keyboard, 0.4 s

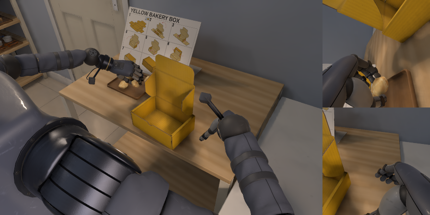R 136 590 556, -39 85 36, 69 2 72, 84, tips 14 -2 124, 21 96 125, 4 96 125, -12 97 122, -27 97 106. L -148 657 927, 39 86 33, -90 27 35, 33, tips 15 -22 124, 21 -71 126, 4 -68 125, -13 -64 121, -28 -65 110. Base. Camera 1500, -3 66 75, 100 5 0

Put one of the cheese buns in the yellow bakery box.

L> a22 r48 s62 i3 e6 j5 x15 thumb -1 2 1
